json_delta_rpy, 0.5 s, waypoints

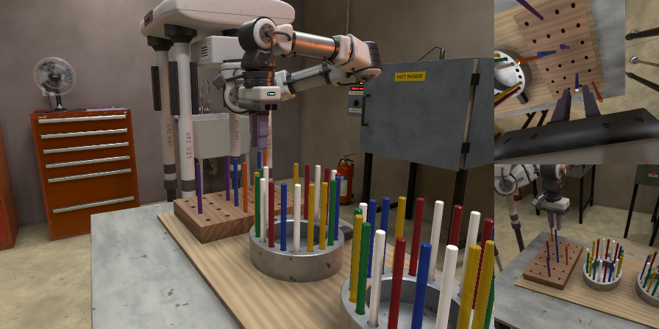R 558 -124 165, 0 0 -100, -100 4 0, 22. Base. Camera 1190 -480 289, -86 45 -23, 46 89 -2

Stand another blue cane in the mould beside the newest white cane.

{"arm": {"position": {"x": 0.1, "y": 0.0, "z": -32.9}, "rotation": {"roll": 0.0, "pitch": 0.1, "yaw": 0.0}}, "base": {"forward": 0.0, "left": 0.1, "turn_left": 0.0}}
